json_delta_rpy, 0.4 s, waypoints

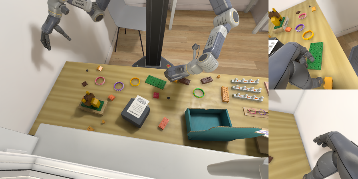R 409 -546 1030, 10 0 -99, 68 -73 7, 96, tips 15 -12 123, 21 106 124, 4 106 125, -13 107 122, -28 104 102. L 480 85 842, -28 -2 -96, -6 100 0, 29, tips 15 -16 125, 15 -77 125, 6 -44 74, -10 -40 66, -21 -39 60. Base. Camera 967 -60 1521, -49 -9 -87, -7 100 -7

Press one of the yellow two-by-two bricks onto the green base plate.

{"right": {"position": {"x": 0.2, "y": -0.1, "z": -0.2}}, "left": {"position": {"x": -4.6, "y": 22.8, "z": 16.2}, "rotation": {"roll": 0.6, "pitch": -7.5, "yaw": -26.3}, "thumb": {"thumb_x": 0.1, "thumb_y": -0.1, "thumb_z": 0.0}, "index": {"index_x": 0.0, "index_y": -0.1, "index_z": 0.0}, "ring": {"ring_x": -0.2, "ring_y": -0.1, "ring_z": 0.3}, "little": {"little_x": 0.4, "little_y": 0.2, "little_z": 0.2}}}
